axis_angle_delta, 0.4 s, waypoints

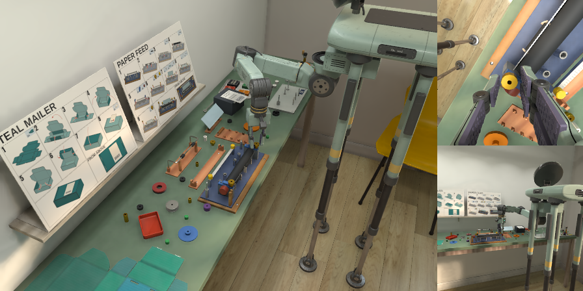R 397 335 888, 0 0 -100, 82 57 0, 29. Base. Camera -6 1540 1826, 34 -72 -61, -90 -43 0

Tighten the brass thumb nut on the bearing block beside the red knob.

position: 0.0 0.0 0.0; rotation: 0.00 0.00 1.00 47.9
